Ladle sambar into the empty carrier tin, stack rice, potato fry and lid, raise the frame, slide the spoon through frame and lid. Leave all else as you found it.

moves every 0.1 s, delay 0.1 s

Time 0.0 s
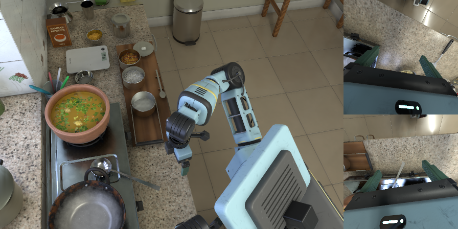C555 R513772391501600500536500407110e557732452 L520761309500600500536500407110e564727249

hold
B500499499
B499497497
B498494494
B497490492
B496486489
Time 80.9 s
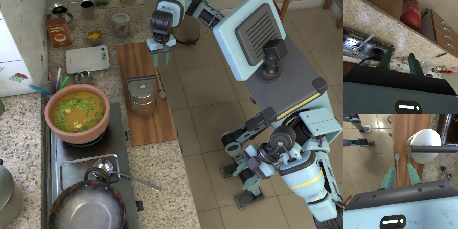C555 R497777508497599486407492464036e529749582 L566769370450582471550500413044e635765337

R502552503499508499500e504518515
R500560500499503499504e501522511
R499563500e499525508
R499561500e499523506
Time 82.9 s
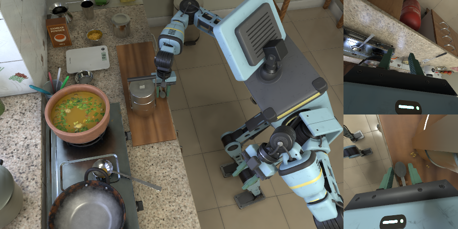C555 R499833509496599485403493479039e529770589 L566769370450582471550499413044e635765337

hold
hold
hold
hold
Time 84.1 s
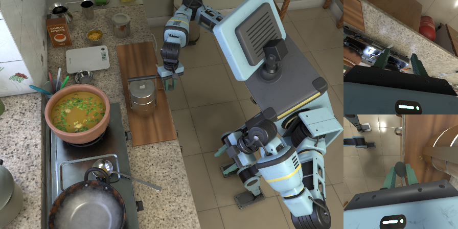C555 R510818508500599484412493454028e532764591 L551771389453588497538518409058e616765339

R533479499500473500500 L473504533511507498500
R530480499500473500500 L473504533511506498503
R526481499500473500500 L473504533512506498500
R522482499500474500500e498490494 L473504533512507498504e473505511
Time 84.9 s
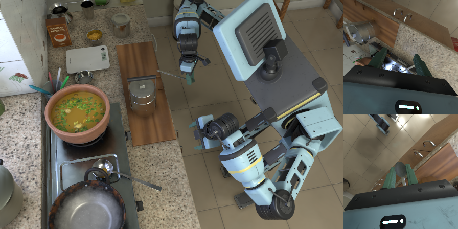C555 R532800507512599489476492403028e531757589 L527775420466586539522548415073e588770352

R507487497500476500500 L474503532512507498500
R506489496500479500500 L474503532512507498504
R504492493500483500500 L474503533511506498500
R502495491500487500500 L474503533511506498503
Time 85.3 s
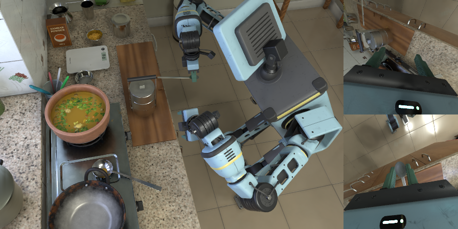C555 R535795506515599493506492401028e529756585 L518776433473580554517560422080e580774359

R501498494500493500500 L474503532512506498500
R500500498 L474502532512506498504
R500500500500500500500 L474502532512507498500e479507528
L474502533512507498504
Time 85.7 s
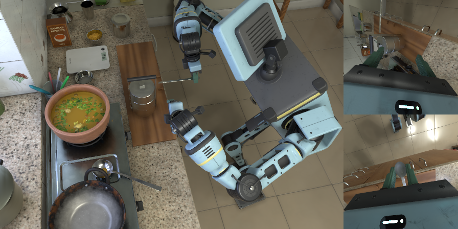C555 R535794503516599495519492402028e527755582 L507777447482570569513571431087e570779371

L474502532511506498500
L475502531511506498503
L476502530511506498500
L479502526510505498500
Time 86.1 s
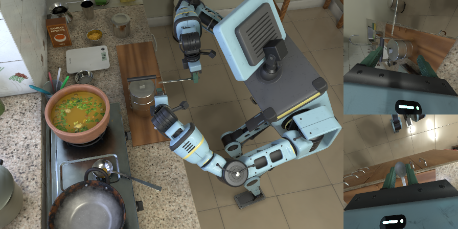C555 R535794503516599495519492402028e527755582 L496778461493558581510582443094e561781386

L488501516506502499500
R500500500 L496500505502500500500
hold
hold
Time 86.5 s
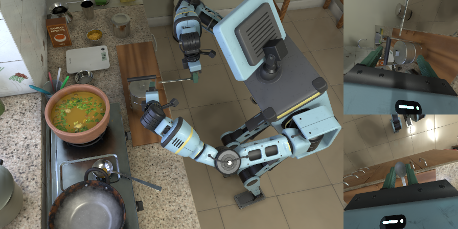C555 R535794503516599495518492402028e527755582 L491778469498550587509587451094e558781396

R497501498
R495501496
hold
R498500499
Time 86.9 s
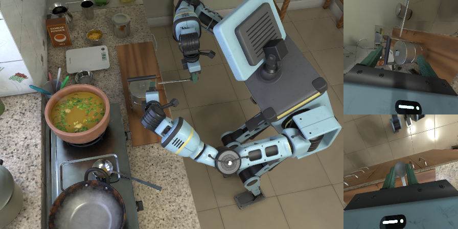C555 R534794502516599495518492402028e526755581 L491778469498550587509587451094e558781396

hold
hold
R498499499
R496499499
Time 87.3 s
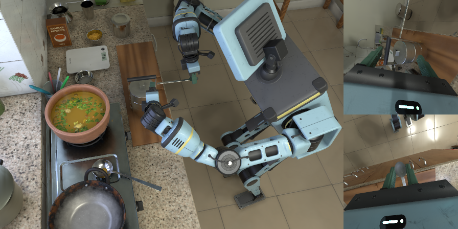C555 R534794502516599495518492402028e526755581 L491778469498550587509587451094e558781396

R493500499
R490500498
R485500497e499498497
R481500496
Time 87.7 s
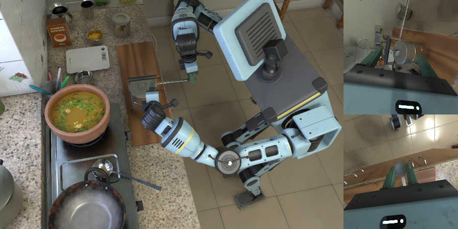C555 R530794501516599495518492402028e526755580 L491778469498550587509586451094e558781396

R479500495
R481500495
R488500497
R496500499500500500500
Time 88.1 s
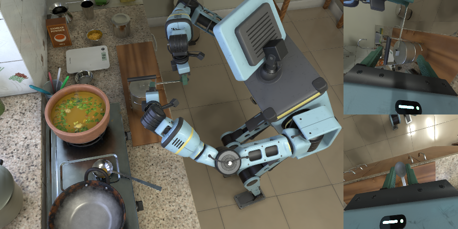C555 R523794500516599495518492402028e524755578 L491778469498550587509586451094e558781396

hold
hold
R498500500
R495500500
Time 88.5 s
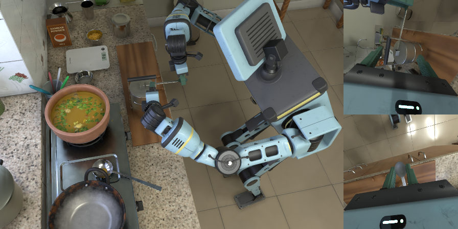C555 R522794500516599495518492402028e524755577 L491778469498550587509587451094e558781396

R493500499
R491500498
R486500497
R480500496
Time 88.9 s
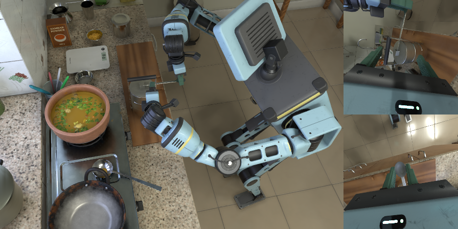C555 R519794499516599495518492402028e524756577 L491778469498550587509586451094e558781396

R478500496
R479500495
R479500495e497498492
R480500496e497497491
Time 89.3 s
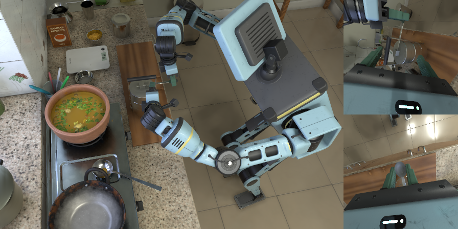C555 R510794498516599495518492402028e522757573 L491778469498550587509586451094e558781396

R487500497
hold
hold
hold
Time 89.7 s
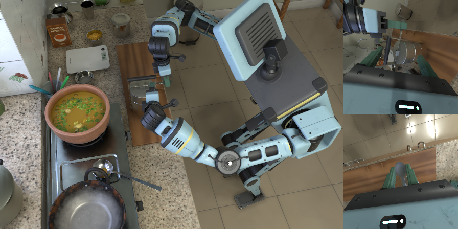C555 R504794497516599496518493402028e521756571 L491778469498550587509586451094e558781396

R498499500
R495499499
R493500498
R492500498
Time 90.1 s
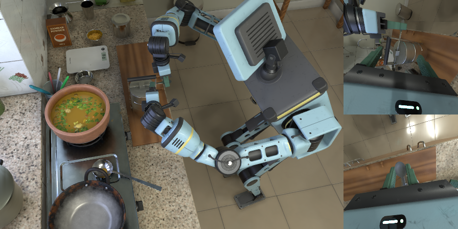C555 R503794497516599495518492402028e520756570 L491778469498550587509587451094e558781396

R489500497
R487500497
R491500498
hold
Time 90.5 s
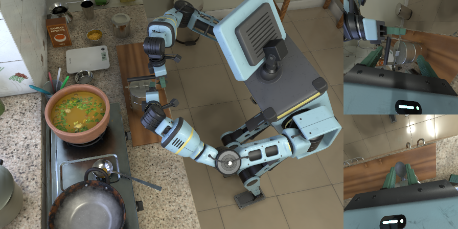C555 R498794496516599496518493402028e519756568 L491778469498550587509586451094e558781396

hold
hold
R500500500
R500501500500500500519
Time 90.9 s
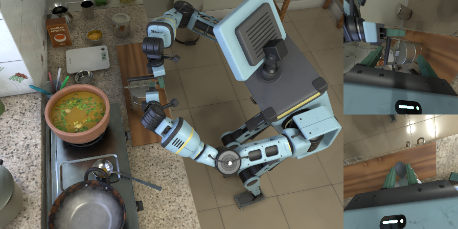C555 R498794496516599496518493402028e519756568 L491778469498550587509587451094e558781396

hold
hold
hold
R501499500 L500499498
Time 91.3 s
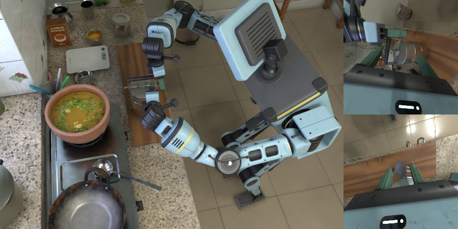C555 R498794496516599496518493402047e519756568 L491778469498550587509587451094e558781396

R505492502 L502496490
R511485504 L504493481
R520485509 L506491476
R528489515e509494518 L506491475
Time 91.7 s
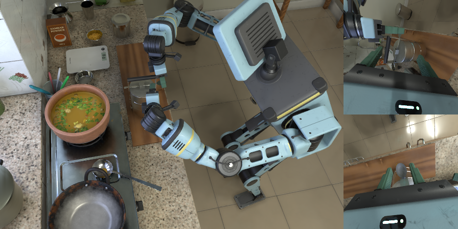C555 R500791496516599495518492402047e520755569 L491777465498550587509586451094e559781393

R533491520e512495524 L505491476
R535492522e513497525 L505491476
R532494520 L506491476
R526496516 L505492478
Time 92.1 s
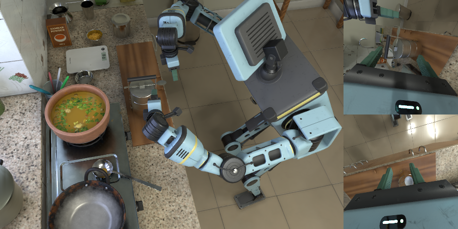C555 R514787504515599495518492402047e525753578 L493773454498550587509586451094e561780387

R515497509 L503495487
hold
L500500500
hold
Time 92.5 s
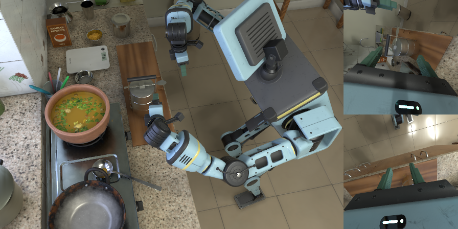C555 R521786508516599495518492402047e528754583 L495770448498550587509587451094e562779384

hold
hold
hold
hold
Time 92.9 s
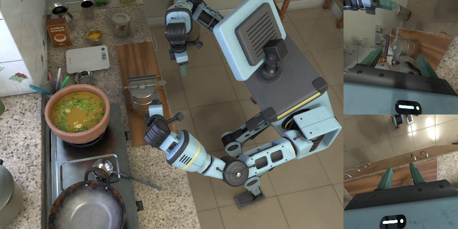C555 R521786508516599495518492402047e528754583 L495770448498550587509586451094e562779384

hold
hold
hold
hold
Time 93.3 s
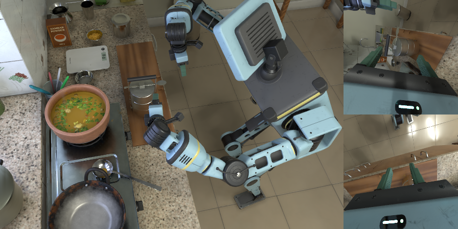C555 R521786508516599495518492402047e528754583 L495770448498550587509586451094e562779384

hold
hold
hold
hold
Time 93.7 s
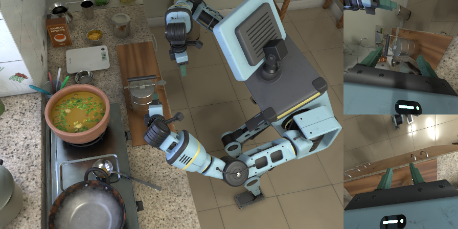C555 R521786508516599495518492402047e528754583 L495770448498550587509586451094e562779384

hold
hold
hold
hold
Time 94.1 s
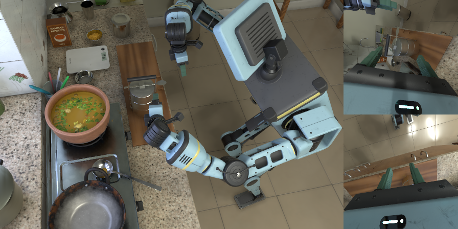C555 R521786508516599495518492402047e528754583 L495770448498550587509586451094e562779384

done
